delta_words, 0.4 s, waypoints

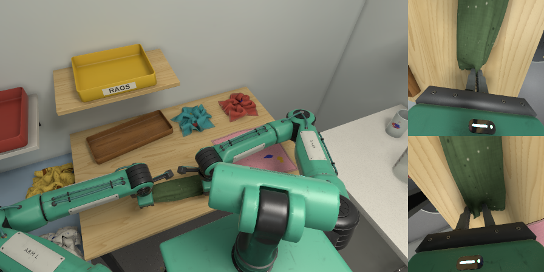R 16 906 543, -2 99 10, -17 -10 98, 29. L -201 880 489, -6 97 23, 26 24 -94, 4. Base. Camera 921, 0 74 67, 100 -1 0

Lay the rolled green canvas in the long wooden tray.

R away 3 tipaway 0 close 4 L right 0 close 4 B500500500
